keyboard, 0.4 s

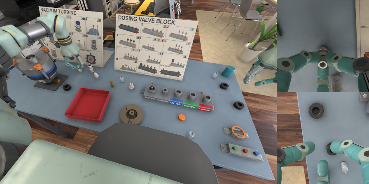R 487 352 336, 0 100 0, -69 0 72, 28, tips 0 -22 146, 19 11 146, -19 11 146. L -365 447 545, 0 100 -1, -7 1 100, 8, tips 0 12 146, 11 -6 146, -10 -6 146. Base. Head 14 52. Camera 486, 0 79 61, 100 0 0

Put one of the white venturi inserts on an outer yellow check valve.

R> x1 L> d3 r22 s2 x8
